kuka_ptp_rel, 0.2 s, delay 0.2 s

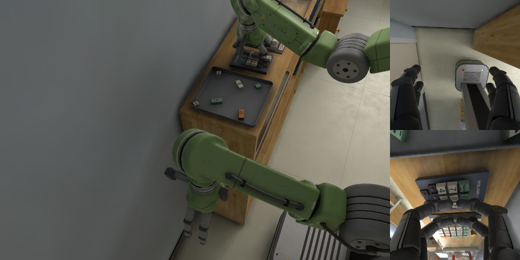R joints 7 2 36 75 104 143 113, 505 -330 41, -2 -31 -95, 100 -7 0, 5, tips 18 -10 131, 18 10 130, -18 10 130, -18 -10 130. L joints 7 -32 72 74 118 150 -159, 419 242 63, 0 0 -100, 0 -100 0, 126, tips 18 74 147, 18 -74 147, -18 -74 147, -18 74 147. Torso joints 758. Base. Camera 284 452 749, 31 -48 -82, -90 -43 -9

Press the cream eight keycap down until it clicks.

R: PTP_REL {A1 0.08, A2 0.00, A3 -0.29, A4 0.13, A5 0.29, A6 -0.35, A7 0.25}
R: GRIP(2.4)
R: SET_thumb({thumb_x 0.0, thumb_y 1.0, thumb_z 0.3})
R: SET_ring({ring_x 0.0, ring_y 1.2, ring_z -0.1})
